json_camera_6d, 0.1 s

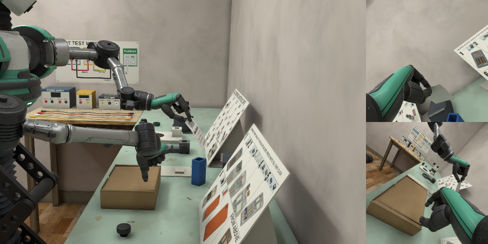R -108 148 1128, -3 84 54, 3 -54 84, 17, tips 15 24 124, 15 69 125, 7 44 75, -10 40 66, -21 39 60. L 17 -8 1296, 70 71 10, -71 67 21, 0, tips 15 -42 123, 17 -51 124, 7 -45 63, -10 -43 56, -22 -42 50. Base. Camera 1285, 2 -98 -22
{"right": {"position": [-0.108, 0.148, 1.128], "rotation": [-0.999, -0.040, 0.008, 0.029, -0.539, 0.842], "gripper": 0.017, "thumb": [0.015, 0.024, 0.124], "index": [0.015, 0.069, 0.125], "middle": [0.007, 0.044, 0.075], "ring": [-0.010, 0.040, 0.066], "little": [-0.021, 0.039, 0.060]}, "left": {"position": [0.017, -0.008, 1.296], "rotation": [-0.087, 0.219, -0.972, -0.713, 0.668, 0.215], "gripper": 0.000, "thumb": [0.015, -0.042, 0.123], "index": [0.017, -0.051, 0.124], "middle": [0.007, -0.045, 0.063], "ring": [-0.010, -0.043, 0.056], "little": [-0.022, -0.042, 0.050]}, "base": [0.000, 0.000, 0.000]}

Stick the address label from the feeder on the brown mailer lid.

{"right": {"position": [-0.108, 0.148, 1.127], "rotation": [-0.999, -0.040, 0.009, 0.029, -0.539, 0.842], "gripper": 0.017, "thumb": [0.015, 0.024, 0.124], "index": [0.015, 0.069, 0.125], "middle": [0.007, 0.044, 0.075], "ring": [-0.010, 0.040, 0.066], "little": [-0.021, 0.039, 0.060]}, "left": {"position": [-0.028, -0.002, 1.271], "rotation": [-0.079, 0.225, -0.971, -0.715, 0.666, 0.212], "gripper": 0.000, "thumb": [0.019, -0.062, 0.114], "index": [0.021, -0.031, 0.115], "middle": [0.007, -0.045, 0.063], "ring": [-0.010, -0.043, 0.056], "little": [-0.022, -0.041, 0.051]}, "base": [0.000, 0.000, 0.000]}
